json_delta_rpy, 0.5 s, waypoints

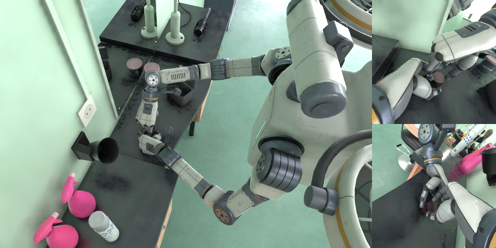R 479 -46 47, 1 -1 -100, -8 100 -1, 20, tips 15 22 124, 15 68 125, 7 44 64, -10 42 57, -22 41 52. L 482 -44 19, 17 -79 -59, -98 -21 0, 30, tips 15 -24 124, 24 -69 125, 6 -69 125, -10 -43 56, -22 -42 51. Camera 228 479 973, 11 -54 -84, -96 -28 5

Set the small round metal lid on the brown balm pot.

{"right": {"position": {"x": -4.4, "y": 0.8, "z": 2.0}, "rotation": {"roll": -0.4, "pitch": -0.3, "yaw": -0.4}, "grip": 0.05, "thumb": {"thumb_x": -0.8, "thumb_y": 7.2, "thumb_z": -1.1}, "index": {"index_x": 1.4, "index_y": -7.9, "index_z": -1.6}, "middle": {"middle_x": 0.0, "middle_y": 0.0, "middle_z": 1.0}, "ring": {"ring_x": -0.2, "ring_y": 0.2, "ring_z": 0.5}, "little": {"little_x": 0.2, "little_y": 0.0, "little_z": 0.3}}, "left": {"position": {"x": -0.6, "y": 0.2, "z": -0.7}, "rotation": {"roll": 0.0, "pitch": -0.1, "yaw": 0.1}, "grip": 0.16, "thumb": {"thumb_x": 0.1, "thumb_y": -10.7, "thumb_z": -2.2}, "index": {"index_x": -1.4, "index_y": 6.0, "index_z": -1.7}, "middle": {"middle_x": -0.2, "middle_y": 4.7, "middle_z": -1.3}, "ring": {"ring_x": -0.3, "ring_y": 0.6, "ring_z": 0.2}, "little": {"little_x": 0.9, "little_y": 1.3, "little_z": 1.2}}}
